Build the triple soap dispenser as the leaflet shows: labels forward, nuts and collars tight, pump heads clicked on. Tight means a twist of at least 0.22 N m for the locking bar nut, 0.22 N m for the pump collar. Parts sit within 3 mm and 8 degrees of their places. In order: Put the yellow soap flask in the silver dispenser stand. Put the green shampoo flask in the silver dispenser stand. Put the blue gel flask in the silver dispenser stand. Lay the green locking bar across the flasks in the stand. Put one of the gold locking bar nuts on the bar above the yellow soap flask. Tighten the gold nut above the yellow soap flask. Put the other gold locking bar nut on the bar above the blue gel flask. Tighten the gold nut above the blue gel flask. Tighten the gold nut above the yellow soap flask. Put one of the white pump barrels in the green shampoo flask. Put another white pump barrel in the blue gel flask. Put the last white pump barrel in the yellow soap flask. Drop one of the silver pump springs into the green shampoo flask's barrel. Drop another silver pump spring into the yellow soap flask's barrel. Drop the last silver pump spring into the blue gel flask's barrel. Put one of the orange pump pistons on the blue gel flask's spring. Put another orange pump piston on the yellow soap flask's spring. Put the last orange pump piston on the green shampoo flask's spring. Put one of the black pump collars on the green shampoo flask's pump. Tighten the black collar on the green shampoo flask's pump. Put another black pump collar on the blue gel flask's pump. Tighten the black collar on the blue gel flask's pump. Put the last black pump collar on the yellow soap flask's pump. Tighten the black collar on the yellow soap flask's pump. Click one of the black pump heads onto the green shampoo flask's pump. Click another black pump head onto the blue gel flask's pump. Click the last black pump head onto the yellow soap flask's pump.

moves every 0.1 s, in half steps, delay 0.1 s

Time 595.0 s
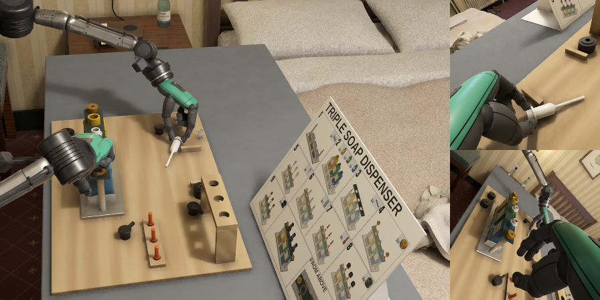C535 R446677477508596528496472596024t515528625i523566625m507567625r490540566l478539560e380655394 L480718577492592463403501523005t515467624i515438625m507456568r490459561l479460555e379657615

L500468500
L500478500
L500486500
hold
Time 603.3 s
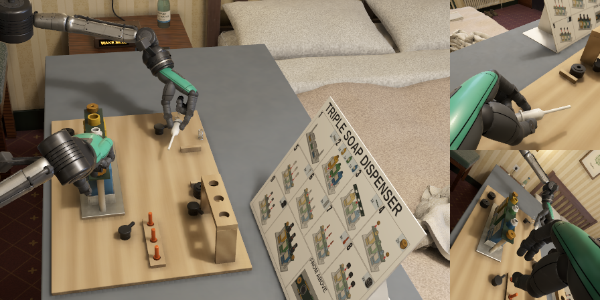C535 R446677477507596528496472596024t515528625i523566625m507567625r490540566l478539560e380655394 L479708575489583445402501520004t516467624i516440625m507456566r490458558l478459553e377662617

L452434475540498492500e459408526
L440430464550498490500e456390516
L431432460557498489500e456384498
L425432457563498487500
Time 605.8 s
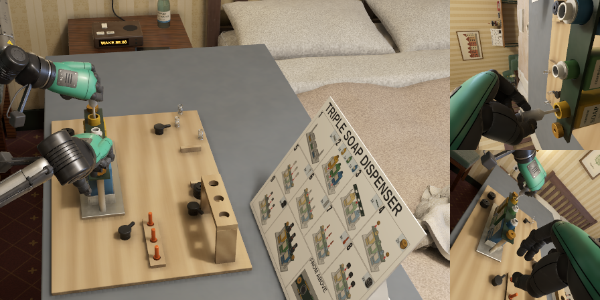C535 R445677477508596528496472596024t515528625i523566625m507567625r490540566l478539560e380655394 L433683557514565574401503516004t515468624i516440625m507456566r490458558l478459553e371614597

L498524499
hold
hold
hold
L500500500
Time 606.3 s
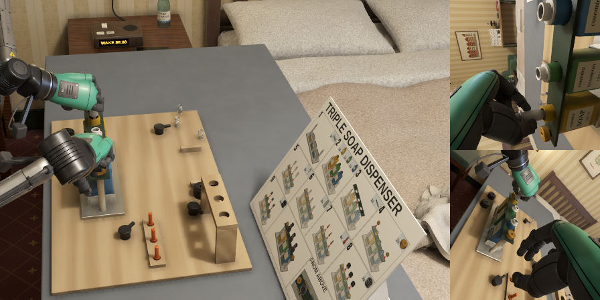C535 R445677477508596528496472596024t515528625i523566625m507567625r490540566l478539560e380655394 L433688557514565574401503516004t515468624i516440625m507456566r490458558l478459553e373615595

hold
L500504500
L500506500
L500508500
L500508500
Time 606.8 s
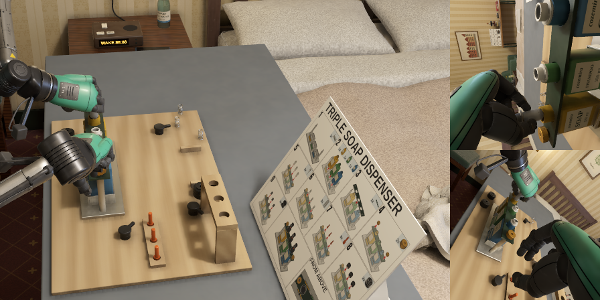C535 R445677477508596528496472596024t515528625i523566625m507567625r490540566l478539560e380655394 L433689557514566574401504516004t515468624i516440625m507456566r490458558l478459553e374616595

L497510501
L497510501
L499510502
L500508500
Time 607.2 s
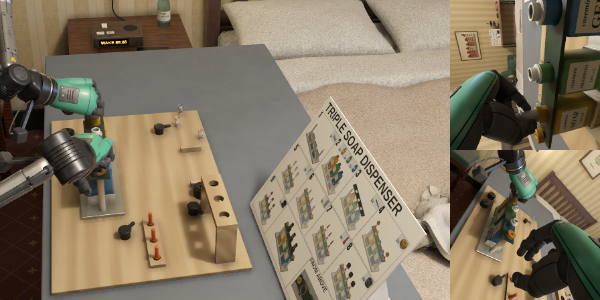C535 R445677477508596528496472596024t515528625i523566625m507567625r490540566l478539560e380655394 L433691557514565574401503516004t515468624i516441625m507456566r490458558l478459553e375616595

L500504500
hold
hold
Lt502493498
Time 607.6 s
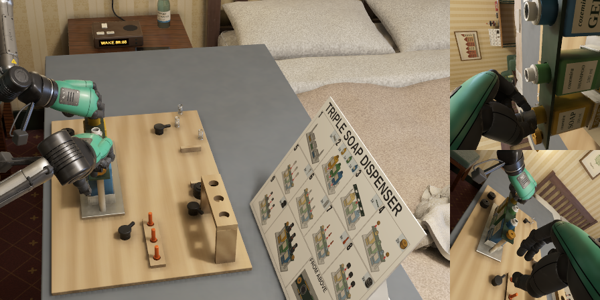C535 R445677477508596528496472596024t515528625i523566625m507567625r490540566l478539560e380655394 L433692557514565574401503516004t515468624i516441625m507456566r490458558l478459553e375617595

L500500500
Lt500496499i500503499
Lt499500500i500501500
Lt499501500i500499500
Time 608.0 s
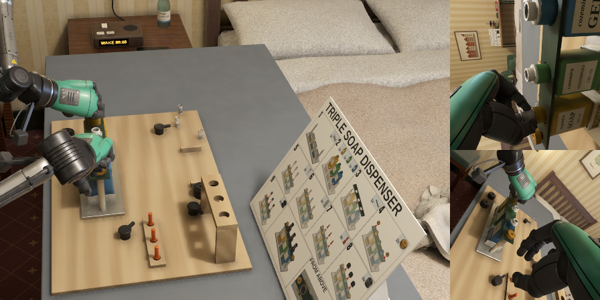C535 R445677477508596528496472596024t515528625i523566625m507567625r490540566l478539560e380655394 L433692557514566574401503516005t516468624i516440625m507456566r490458558l478459553e375617595

Lt500502500i500499500
Lt500502500i500498500
Lt500503500i500497500
Lt500508500i500491500m500500502r500500502l500501502
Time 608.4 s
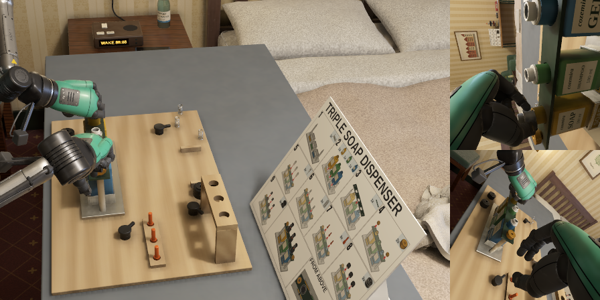C535 R445677477508596528496472596024t515528625i523566625m507567625r490540566l478539560e380655394 L433692557514566574401503516008t515470624i516438626m507456566r490458558l478459553e375617595

Lt500506500i499492500l500502503
Ll500501502
Lm499500506r500500502l500500502
Lm499500502
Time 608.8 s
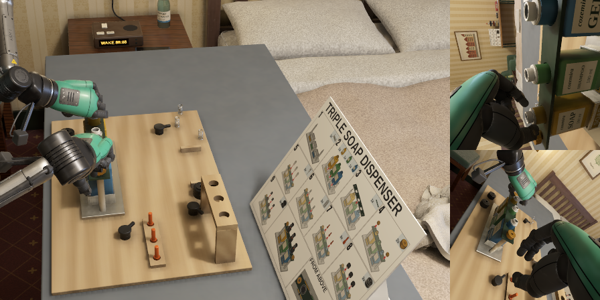C535 R445677477508596528496472596024t515528625i523566625m507567625r490540566l478539560e380655394 L433692557514566574401503516018t515476624i515430626m507456568r490458560l478460555e375617595

Lm500500502r500500502l501500502
Lm500500502r500500502
Lr500500502l500500502
Lm500500502r500500502l500500502
Lm500500502
Lr500501501
L500494500l501501501
